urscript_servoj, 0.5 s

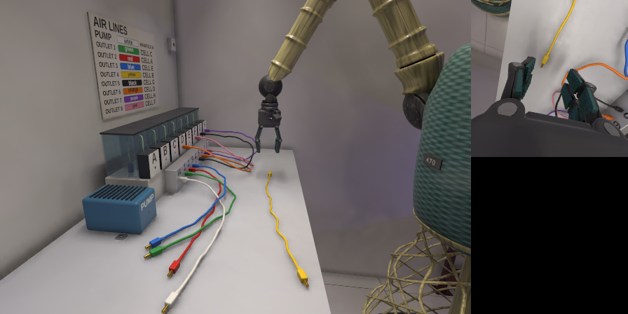R joints 156 9 -14 126 -5 -29 79, 565 -372 116, 0 -1 -100, 100 -2 0, 60. Torso joints 529. Base. Camera 689 629 379, 0 -96 -29, -100 0 1
servoj([2.7283, 0.1574, -0.2473, 2.2024, -0.0959, -0.4991, 1.3842])
rq_move(118)
set_torso([0.529])
set_base([0.000, 0.000, 0.0000])

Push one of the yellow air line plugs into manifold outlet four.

servoj([2.6700, 0.1210, -0.2420, 2.2463, -0.0006, -0.4126, 1.5054])
